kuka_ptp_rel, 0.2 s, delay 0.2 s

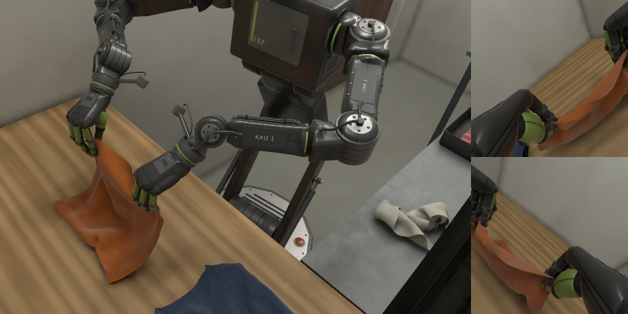R joints 63 51 -68 104 41 -58 58, 574 -194 175, 16 16 -97, 98 5 17, 0, tips 16 41 125, 22 51 126, 5 47 126, -12 47 122, -28 49 109. L joints 79 25 -87 85 49 -50 52, 610 9 174, 11 -15 -98, -92 36 -16, 0, tips 15 -40 125, 22 -50 126, 7 -51 127, -13 -47 122, -28 -49 109. Torso joints 445. Base. Camera 1126 504 964, -65 -36 -67, -57 81 11

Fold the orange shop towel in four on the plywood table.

R: PTP_REL {A1 -1.58, A2 0.56, A3 -0.42, A4 1.72, A5 -0.45, A6 -0.42, A7 0.92}
L: PTP_REL {A1 -1.24, A2 0.93, A3 -0.28, A4 2.09, A5 -0.81, A6 -0.81, A7 1.25}
